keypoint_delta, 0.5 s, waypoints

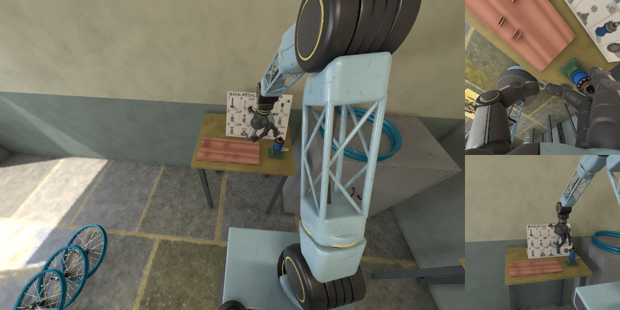R 141 681 634, -1 100 0, 82 0 57, 9, tips 0 -18 158, 30 95 176, 0 15 160, -30 95 176. Camera 867, 0 79 61, 100 0 0

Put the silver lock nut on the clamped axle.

R620510530508500506492500494t500505498i500501500m500492496r500500500
